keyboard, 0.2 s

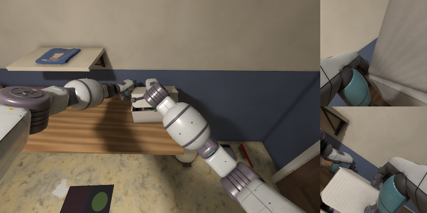R -49 520 651, -3 91 41, -6 -41 91, 54, tips 21 20 153, 30 94 154, 6 95 154. L -197 653 849, 21 89 40, -43 45 -78, 80, tips 21 -8 153, 30 -108 155, 6 -108 154. Base. Head 0 43. Camera 1504, 0 68 73, 100 0 0

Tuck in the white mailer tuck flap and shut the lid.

R> f3 w3 i1 x15 thumb 0 1 0 L> s1 x1
